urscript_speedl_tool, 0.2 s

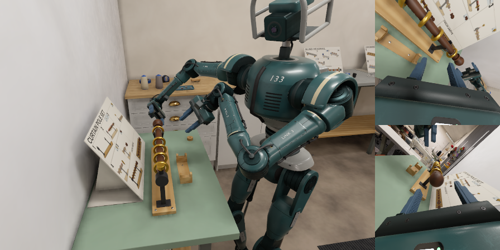R -163 478 1085, 15 -1 -99, -52 -85 -7, 80. L -13 413 867, -69 71 16, -40 -55 73, 52. Base. Camera 605, -1 43 90, 100 1 0

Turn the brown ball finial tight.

speedl(in_tool([0.000, 0.000, 0.000, 0.00, 0.00, 0.00]), a=5) # right
rq_move(69) # right
speedl(in_tool([0.040, -0.012, -0.044, 0.07, -0.05, 1.27]), a=5) # left
rq_move(135) # left
set_base([0.000, 0.000, 0.00])
